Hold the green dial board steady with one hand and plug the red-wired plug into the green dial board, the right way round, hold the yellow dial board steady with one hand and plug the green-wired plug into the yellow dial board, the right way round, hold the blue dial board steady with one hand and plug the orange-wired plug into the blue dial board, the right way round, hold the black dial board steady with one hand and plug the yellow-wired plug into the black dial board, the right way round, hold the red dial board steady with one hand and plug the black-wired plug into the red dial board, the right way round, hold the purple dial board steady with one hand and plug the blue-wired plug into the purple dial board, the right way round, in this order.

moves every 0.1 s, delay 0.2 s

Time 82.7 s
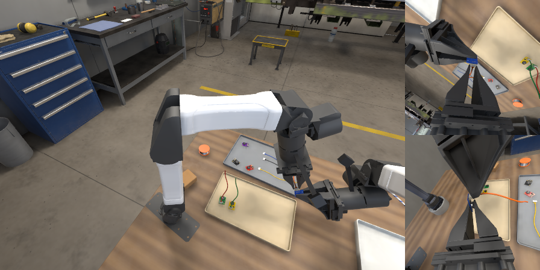C545 R561626313408539506510509599007 L563621321532595505405531507011

hold
R497503497499499500512 L505494511505497497500
R499503500500500500500 L503493500501500497500
R499502500 L503493498500500497500
R501502500500500500500 L502494500
R511499499502499500500 L497499502503499498500
R523495498506499499500 L490506501505499501500
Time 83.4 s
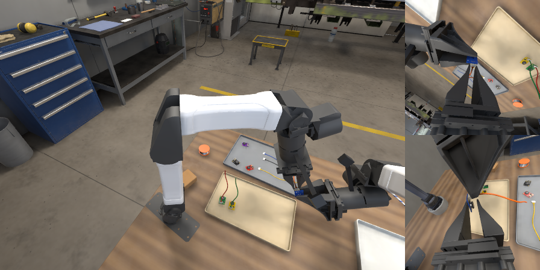C545 R561626314408539506511509599019 L563621319532595504405531508011

R539494502518499496500 L477519500511499506500
R549494504532499493500 L467530498517499511500
R553498504540498490500 L463533498521499512500
R553503503542498488500 L463529500523499511500
R553506501542498485500 L462524503525501509500
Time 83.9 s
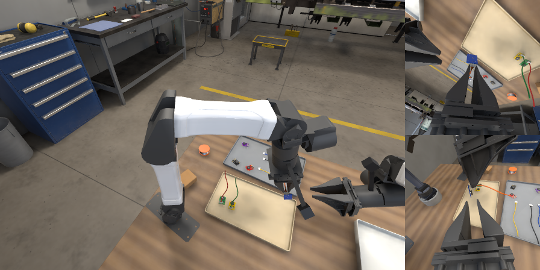C545 R574623313410540515509483598019 L556628320524596517403522511011

R554506499541498483500 L462520507526503508500
R555507499540497480500 L463519512528505507500
R554508499537497478500 L466520516528506506500
R540508499526498483500 L475527518521505505500
R525507499514499490500 L485533518512502504500
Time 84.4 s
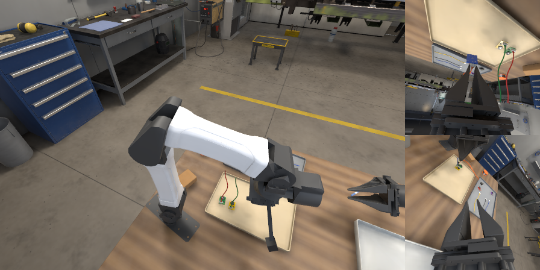C545 R599624312419543541492423563019 L540641322513583555402503520011

R514505500506500495500 L494531514
R508504502503500497500 L497526511
R505503502 L497516508502500501500
hold
hold
